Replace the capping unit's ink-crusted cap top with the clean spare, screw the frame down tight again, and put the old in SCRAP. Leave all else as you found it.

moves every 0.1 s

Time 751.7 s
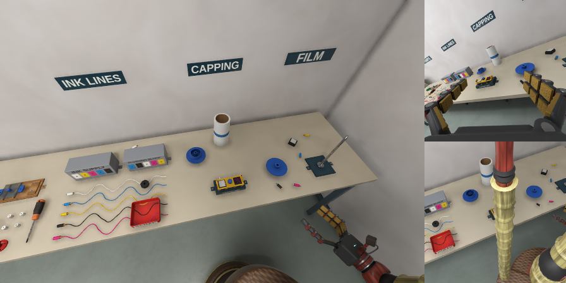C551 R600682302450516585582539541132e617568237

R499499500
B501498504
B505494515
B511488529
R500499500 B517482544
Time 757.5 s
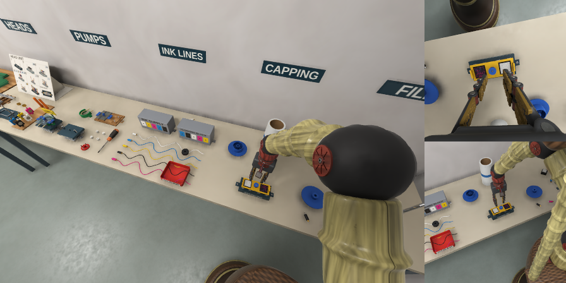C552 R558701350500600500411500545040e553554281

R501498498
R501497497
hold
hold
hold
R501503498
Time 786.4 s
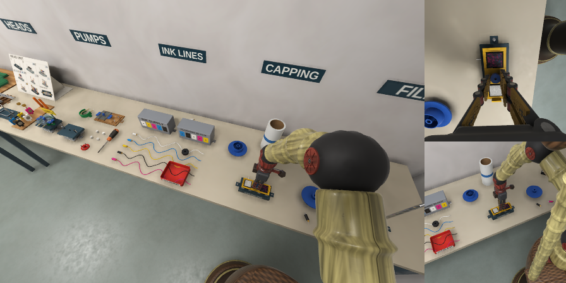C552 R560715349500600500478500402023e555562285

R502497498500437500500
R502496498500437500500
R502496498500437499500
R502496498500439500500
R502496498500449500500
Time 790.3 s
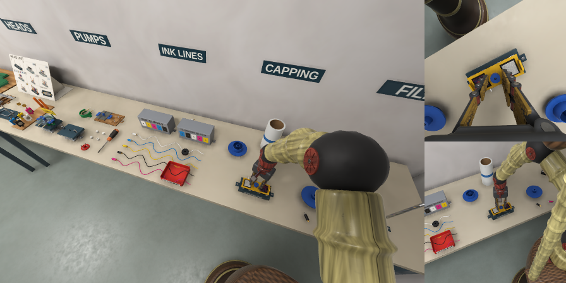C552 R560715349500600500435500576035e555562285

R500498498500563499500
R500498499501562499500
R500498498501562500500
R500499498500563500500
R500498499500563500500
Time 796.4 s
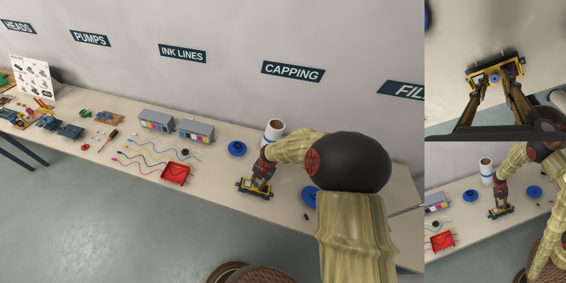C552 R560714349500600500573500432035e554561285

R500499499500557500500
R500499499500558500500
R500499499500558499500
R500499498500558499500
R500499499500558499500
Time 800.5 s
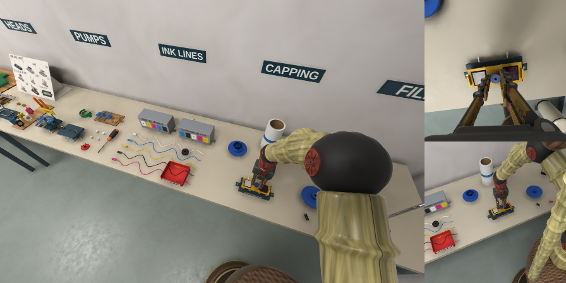C552 R560714349500600501593500462023e555561284

R501498498500488500500
hold
hold
R501498498499502499511
R501498498500505499500
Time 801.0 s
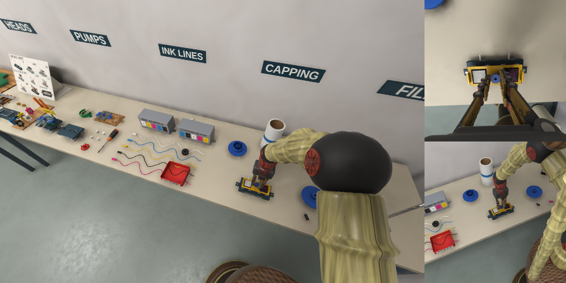C552 R560714349500600500594500467023e555561284

R501498498500513500500
R501498498500524500500
R501499498500539500500
R501499499500551499500
R500499499500557500500
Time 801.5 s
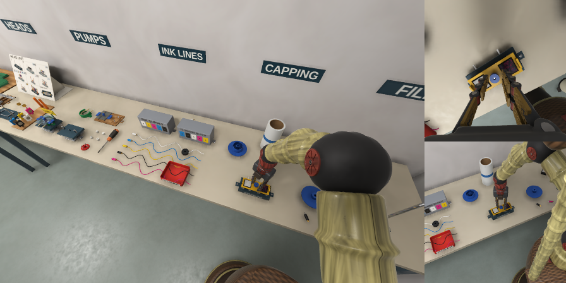C552 R560714349500600500558500419035e554562285

R500499499500558500500
R500499499500558500500
R501499499500558499500
R500498499500558499500
R500499499500559500500
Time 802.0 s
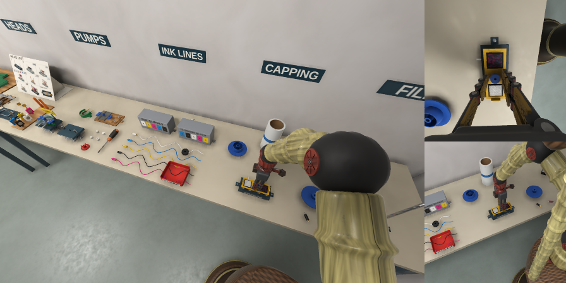C552 R560714349500600500460500408035e554562285

R500499499500559500500
R501499498500558500500
R500498499500558500500
R500498499500556500500
R500499499500547500500
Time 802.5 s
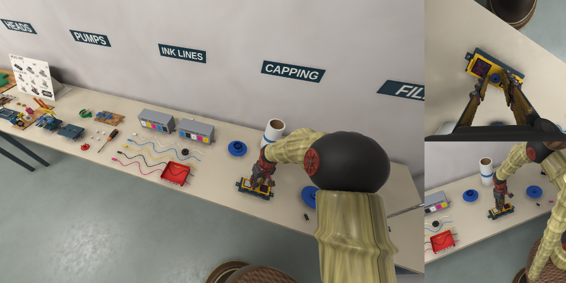C552 R560714349500600500401500485035e555562285

R501499498500534500500
R501499498500519500500
hold
R500498499
hold
R500498499501500500486
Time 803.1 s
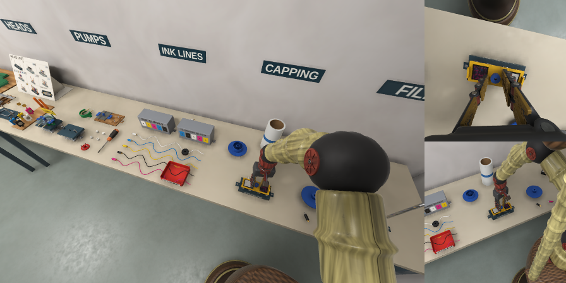C552 R560714349500600500400500509035e555562285

hold
hold
hold
hold
hold
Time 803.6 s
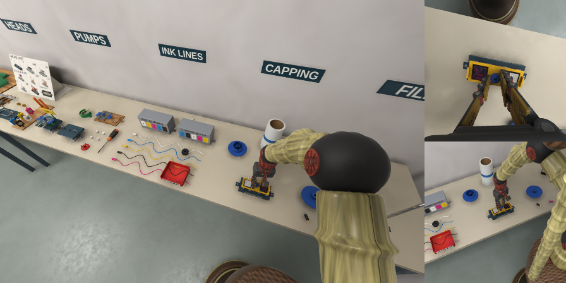C552 R560714349500600500400500509024e555562285

hold
hold
R500498498500498500495
R500498499500488500500
R500498499500476500500
R501498499500461500500
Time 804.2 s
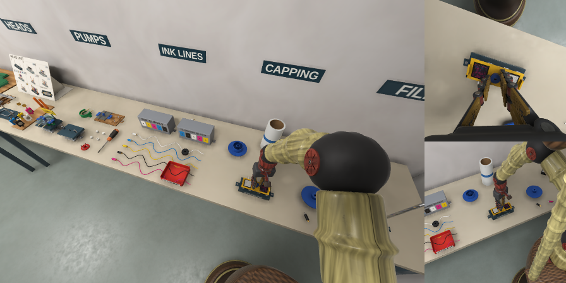C552 R560714349500600500400500492023e555562285

R501498499500449500500
R500498499500443500500
R500497498500442500500
R500497498500441500500
R501497498500441500500
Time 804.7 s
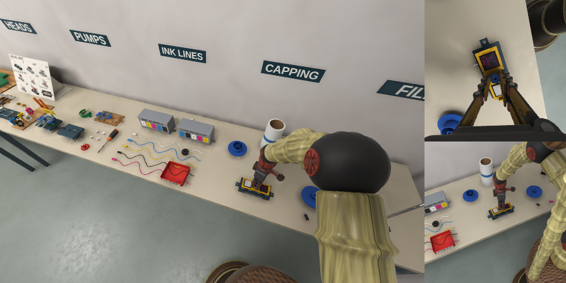C552 R560714349500600500450500413023e555562285

R501498498500442500500
R501498498500442500500
R501498498500442500500
R500498498500441500500
R501497498500441500500
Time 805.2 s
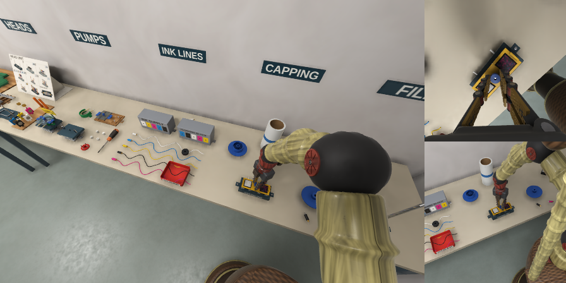C552 R560714349500600500549500413023e555562284

R501497498500443500500
R501498498500453500500
R501498498500466500500
R501498498500482500500
R501498498500493500500
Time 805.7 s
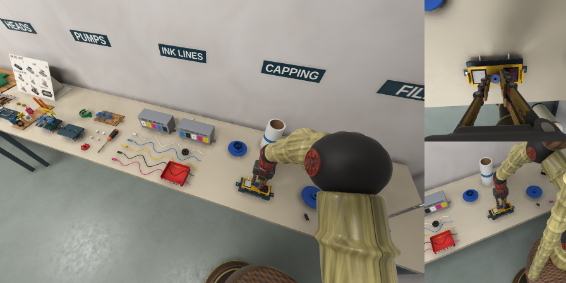C552 R560714349500600500594500467023e555561284

hold
hold
R501498498500503500511
R501498498500506500500
R501498499500514500500
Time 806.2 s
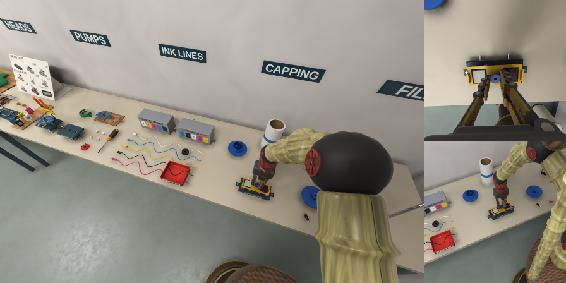C552 R560714349500600500594500466023e555561284

R501498499500524500500
R501499499500538499500
R500499499500550499500
R499499499500557500500
R500499499500558500500
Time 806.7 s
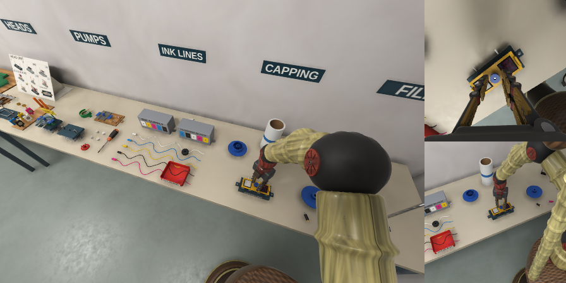C552 R560714349500600500550500413035e554562284

R501499498500558500500
R501499498500558500500
R500499499500559500500
R500499499500558500500
R500499499500558499500
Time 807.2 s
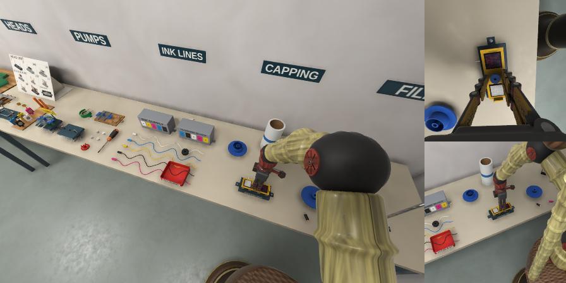C552 R560714349500600500451500413035e555562285

R500498498500558499500
R500499499500558500500
R500499499501556500500
R501499499500547500500
R500498498500535500500
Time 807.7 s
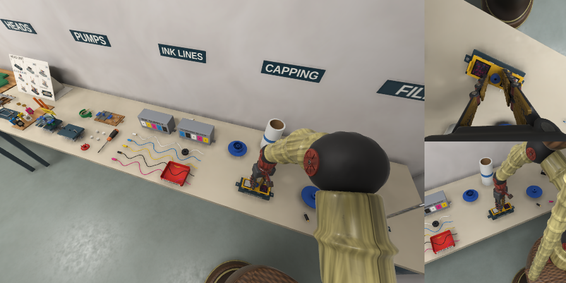C552 R560714349500600500400500491035e554562285

R500498499500519500500
hold
hold
hold
R501498498500500500486
hold
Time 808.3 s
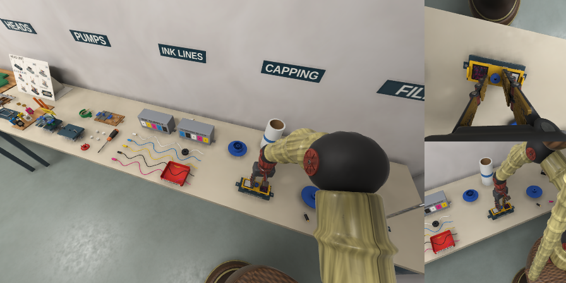C552 R560714349500600500400500508035e554562285

hold
R500499499
hold
hold
hold
R500499499501500500495
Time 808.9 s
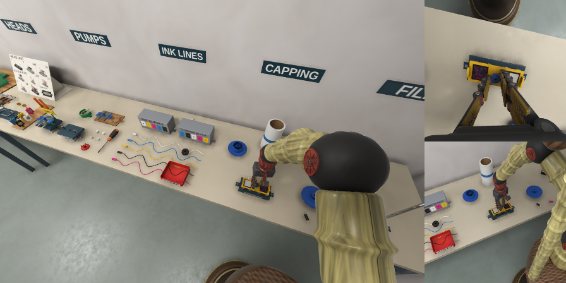C552 R560714349500600500400500508024e555562285

R501499499501494500500
R501498499500483500500
R501498499500468500500
R501498498500453500500
R501498497500444500500
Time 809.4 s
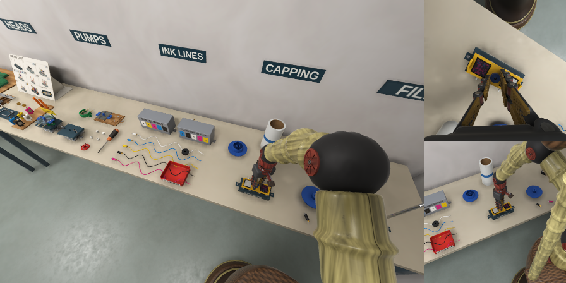C552 R560714349500600500405500469025e555562284

R502498497500441500500
R501497498500441500500
R501497498500441500500
R502497498500440500500
R502497498500440500500
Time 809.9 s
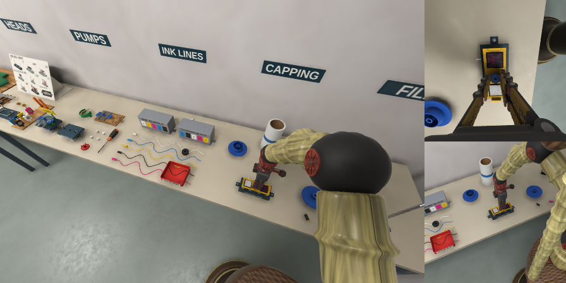C552 R560714349500600500479500402024e555562284

R501497497500441500500
R501497498500441499500
R502497498500441499500
R501497498500440500500
R502497497500447500500
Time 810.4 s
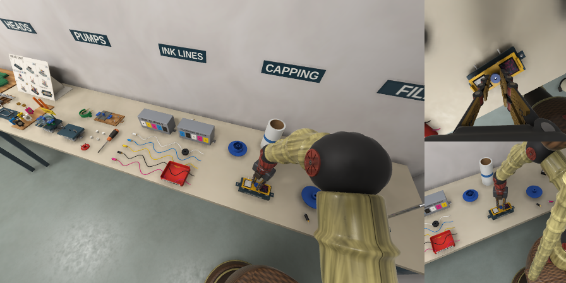C552 R560714349500600501573501432024e555561284

R502497498500458500500
R502497499500473499500
R501497498500486499500
R502497497500496500500
hold
